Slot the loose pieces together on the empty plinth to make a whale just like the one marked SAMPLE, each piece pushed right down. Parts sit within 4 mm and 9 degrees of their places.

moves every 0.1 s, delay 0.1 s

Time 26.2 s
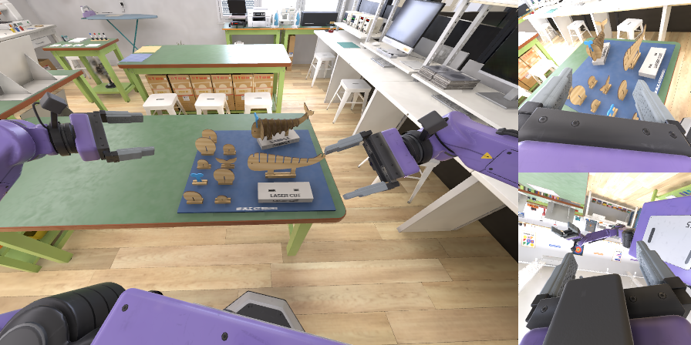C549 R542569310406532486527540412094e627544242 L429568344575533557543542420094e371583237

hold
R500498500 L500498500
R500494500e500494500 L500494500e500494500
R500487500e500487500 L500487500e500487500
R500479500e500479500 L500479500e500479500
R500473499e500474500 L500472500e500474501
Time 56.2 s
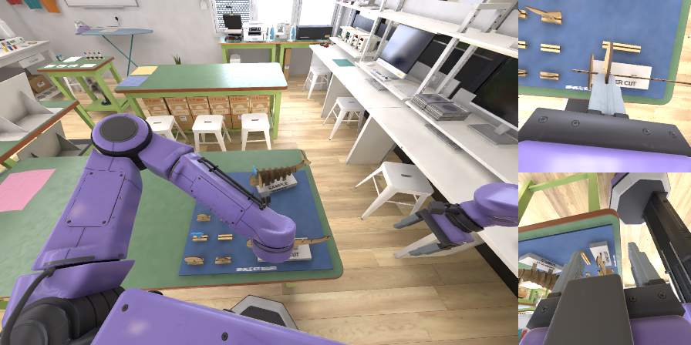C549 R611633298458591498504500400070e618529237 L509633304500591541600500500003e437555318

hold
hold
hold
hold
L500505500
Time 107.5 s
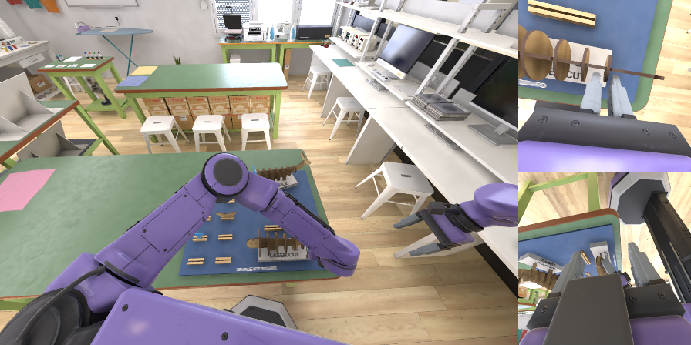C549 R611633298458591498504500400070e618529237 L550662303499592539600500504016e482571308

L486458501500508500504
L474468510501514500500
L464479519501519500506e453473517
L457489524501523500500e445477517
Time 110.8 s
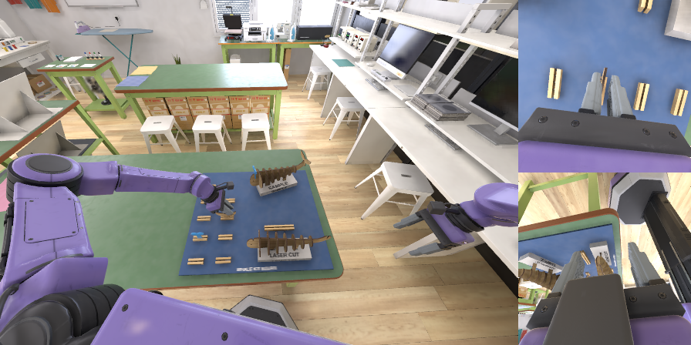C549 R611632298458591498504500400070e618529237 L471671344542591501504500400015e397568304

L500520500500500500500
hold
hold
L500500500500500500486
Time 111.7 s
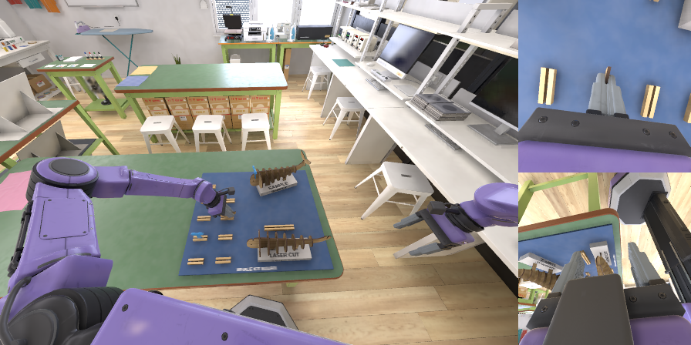C549 R611632298458591498504500400070e618529237 L471680344542591501504500400003e399573306

L505471499500497500500
L518463495500491500500
L532464490500483500500e518461507
L544468487500478500500e534454514
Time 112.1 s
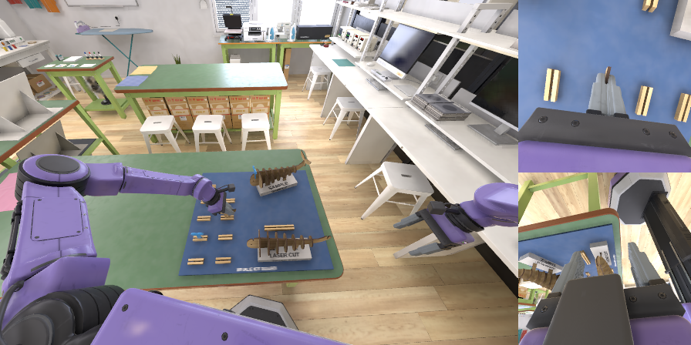C549 R611632298458591498504500400070e618529237 L471675344542591502506500400003e398568305

L549470486500475500500e546452516
L551473485499474500500e546462514
L551474484499474500500e539477512
L551476484500474500500
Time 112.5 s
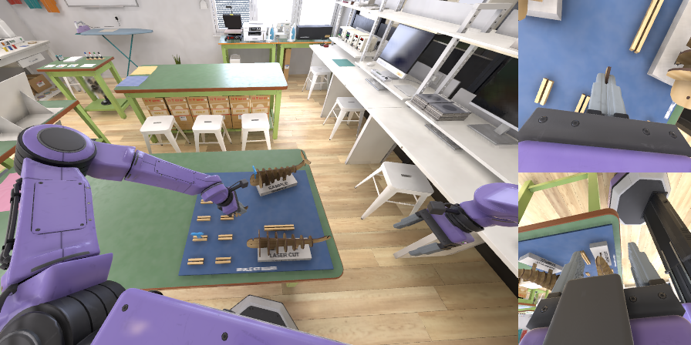C549 R611632298458591498504500400070e618529237 L487663340540591514532500405003e410554309

L552476484500473499500
L553477485501473499500
L553478485501473499500
L554480484501474499500
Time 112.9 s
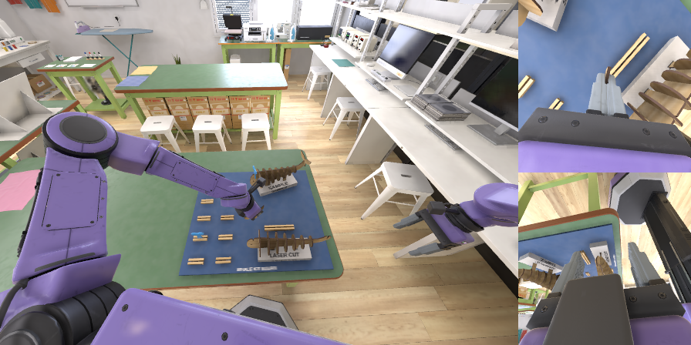C549 R611632298458591498504500400070e618529237 L504656334534591525559500419003e422552314

L553481483500474499500
L553482483500474499500
L553482482500474500500
L554484482500474500500
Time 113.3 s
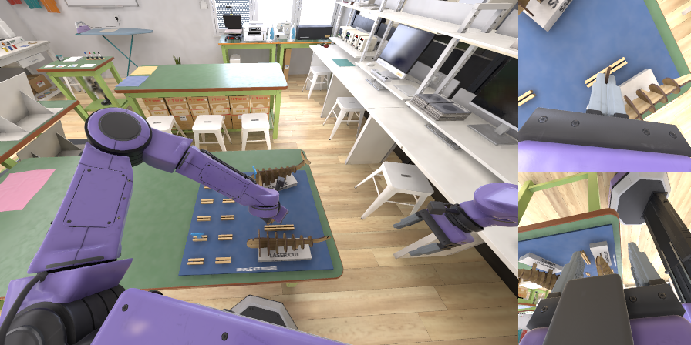C549 R611633298458591498504500400070e618529237 L521649329525591534580500440003e439551316

L554485481500474500500e566499490
L554487481500474499500
L554488481500475499500
L554491480500475499500
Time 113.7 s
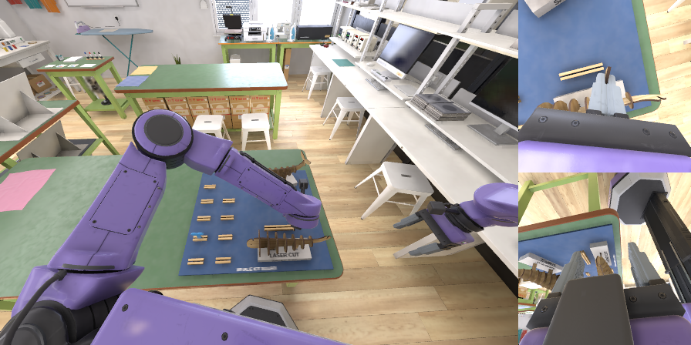C549 R611633298458591498504500400070e618529237 L537645324515591539593500463003e460551314

L553493481500475500500
L547497483500478500500
L539499485500482500500
L524500491501489499500
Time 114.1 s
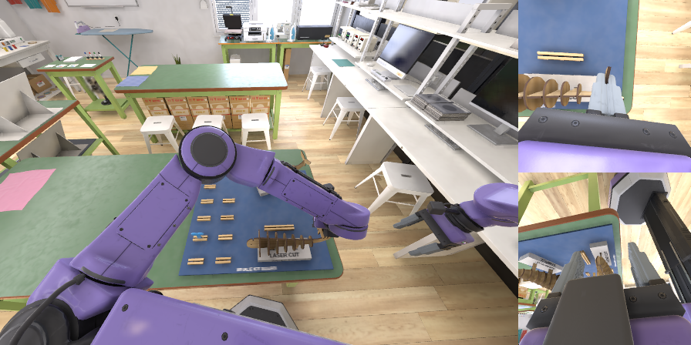C549 R611633298458591498504500400070e618529237 L555642318504591542600500491003e481555306

L511500495
L503500499
hold
hold
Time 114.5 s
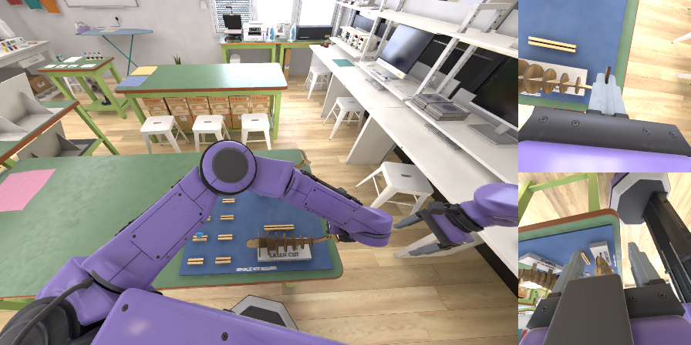C549 R611633298458591498504500400070e618529237 L562642315499590543600500504003e487558302

hold
L500505500e499508503
L499510499500500501500e500515504
L499515499e501519504
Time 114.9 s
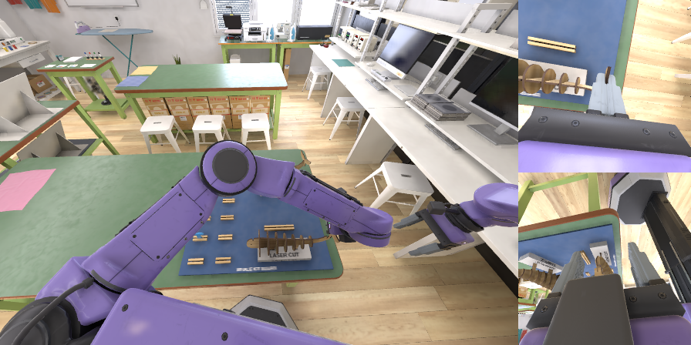C549 R611633298458591498504500400070e618529237 L563642315499590543600500504003e487558303

L500517499e501518503
L500518500e500517503
L500518500e500518503
L500518500
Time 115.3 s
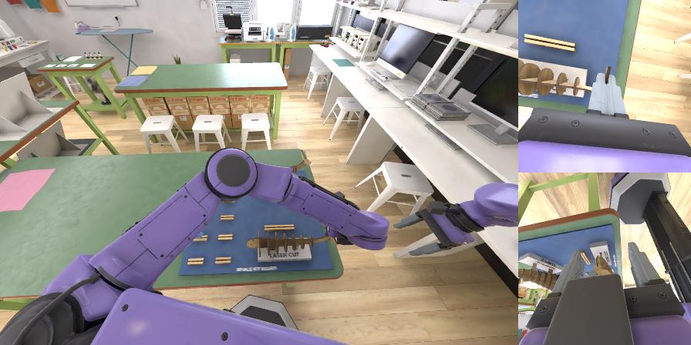C549 R611632298458591498504500400070e618529237 L563647315498590543600501504003e488564304

L500517500
hold
L499506500
hold
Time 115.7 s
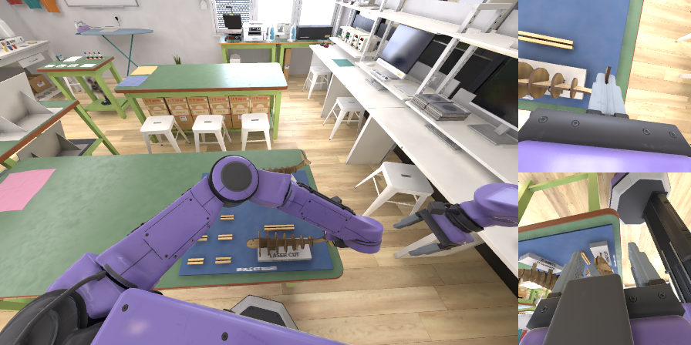C549 R611633298458591498504500400070e618529237 L563653315498590543600501504003e488569304

hold
L499501500499500500513
hold
L499501500
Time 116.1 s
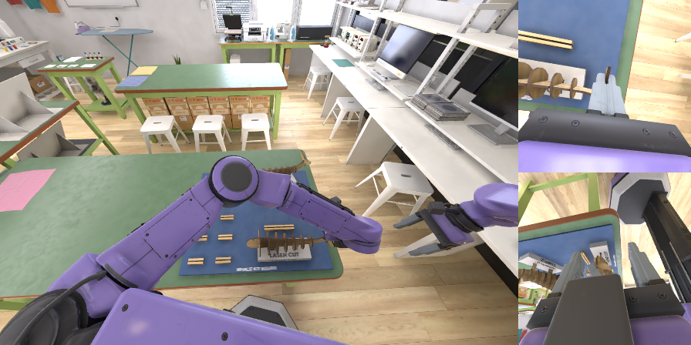C549 R611633299458591498504500400070e618529237 L563653315498590543600500504003e488569304

hold
L500492498
L500477495
L494464494500502500500
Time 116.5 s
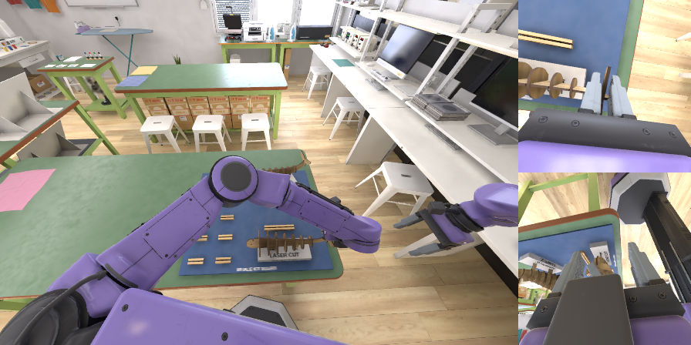C549 R611633298458591498504500400070e618529237 L563653315498591542600500504016e488569304

L483458494500506500500
L466464499500512500504
L450476506500517500500
L438488512500521501500
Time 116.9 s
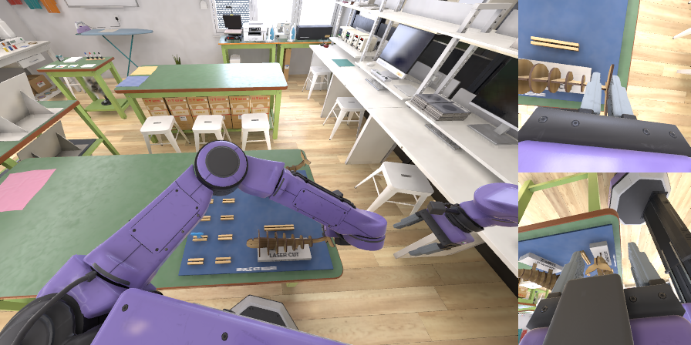C549 R611633299458591498504500400070e618529237 L558641313501591542600500498020e481561308

L431497514500524501503
L429502514500525501505
L430505514499525501500
L430508513499525501503
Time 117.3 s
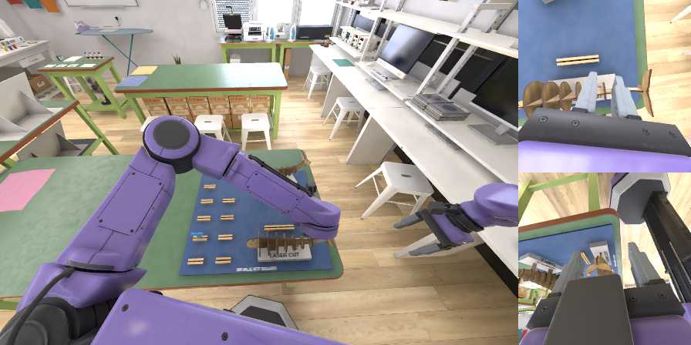C549 R611633298458591498504500400070e618529237 L538638318511591541596500473025e458554316

L430510513499525501500
L430513512499525500500
L430514510499524500500
L430516508499524500505
